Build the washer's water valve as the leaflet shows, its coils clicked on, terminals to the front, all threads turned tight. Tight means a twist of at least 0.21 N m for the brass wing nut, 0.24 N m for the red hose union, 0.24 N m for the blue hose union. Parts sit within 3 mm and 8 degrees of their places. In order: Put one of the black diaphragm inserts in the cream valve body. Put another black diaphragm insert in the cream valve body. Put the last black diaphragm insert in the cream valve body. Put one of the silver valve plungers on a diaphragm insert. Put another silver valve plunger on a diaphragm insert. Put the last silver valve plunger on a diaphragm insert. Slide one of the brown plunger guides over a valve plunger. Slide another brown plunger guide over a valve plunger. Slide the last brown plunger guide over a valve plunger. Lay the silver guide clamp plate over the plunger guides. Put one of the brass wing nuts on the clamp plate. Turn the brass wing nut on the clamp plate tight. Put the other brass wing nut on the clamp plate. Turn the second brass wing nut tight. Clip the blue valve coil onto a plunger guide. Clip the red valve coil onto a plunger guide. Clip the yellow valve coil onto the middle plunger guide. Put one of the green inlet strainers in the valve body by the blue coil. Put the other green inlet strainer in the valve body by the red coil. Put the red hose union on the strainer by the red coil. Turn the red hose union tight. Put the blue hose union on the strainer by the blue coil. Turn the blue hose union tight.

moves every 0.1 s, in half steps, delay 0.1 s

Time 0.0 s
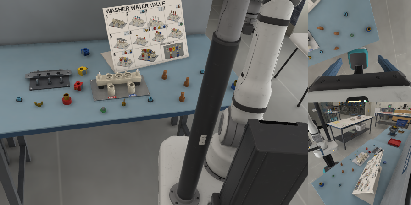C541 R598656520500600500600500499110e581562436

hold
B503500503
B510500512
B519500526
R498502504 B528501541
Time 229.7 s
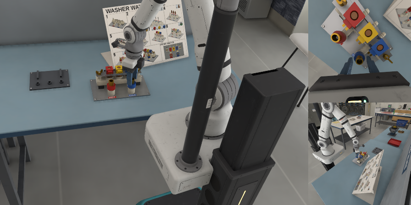C541 R493708524500600500537500593042e531571489

R500520500
R500514500
R502506499
hold
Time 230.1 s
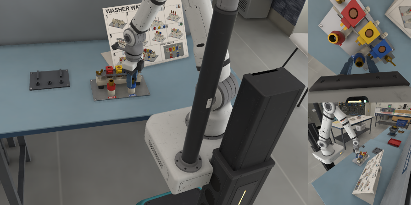C541 R493711525500600500537500593042e529573491

R500500500
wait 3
R500500500499500498460
R500500500499500498460
R500500500500500500460
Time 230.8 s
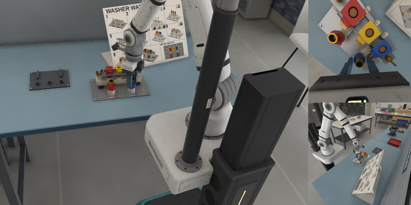C541 R493711524500600500537500593042e528573491

R500500500500508500464
R500500500500546500500
R500500500500586500500
R500500500500610500500
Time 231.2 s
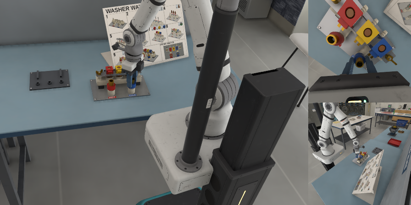C541 R493711524500600500548500587035e528573491

R500500500500614500500
R500500500500614500500
R500500500500614500500
R500500500500616500500
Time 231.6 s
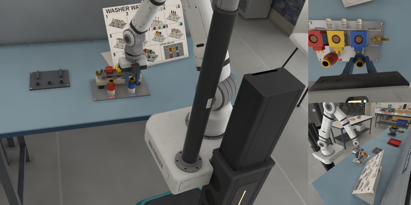C541 R493711524500600500596500527035e528573491

R500500500500608500500
R500500500500570500500
R500500500500530500500
hold
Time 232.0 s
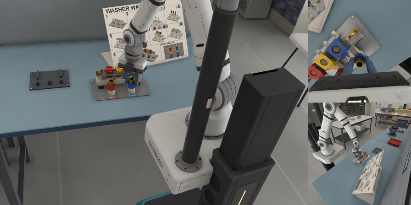C541 R493711524500600500591500458034e528573491

hold
hold
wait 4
R500502500500514500500
R500502500500524500500
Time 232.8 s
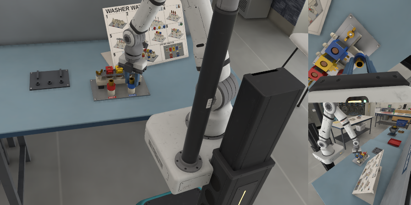C541 R493711524500600500589500455034e528573491

R500502500500520500500
hold
hold
R500500500500506500510
R500500500500506500508
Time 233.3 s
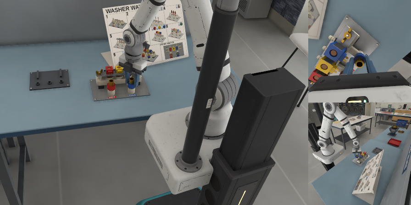C541 R493711524500600500586500449034e528573491

hold
hold
hold
hold
hold
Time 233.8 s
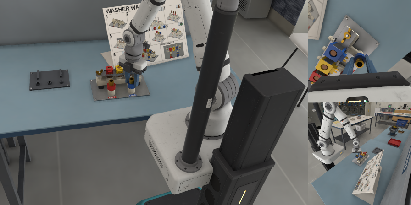C541 R493711524500600500585500447039e528573491

hold
hold
R500492500
R500482500
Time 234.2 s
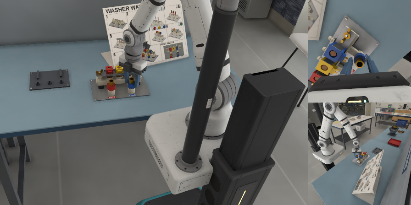C541 R493711524500600500584500446042e528573491

R500468500
R502454499
R502436499
R503422498
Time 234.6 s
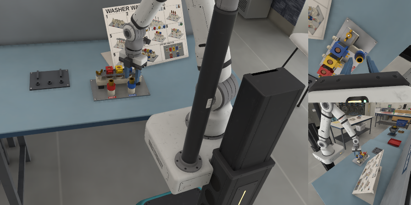C541 R493702524500600500584500446042e534569485

R506416494
R510418489
R512430488
R512442488
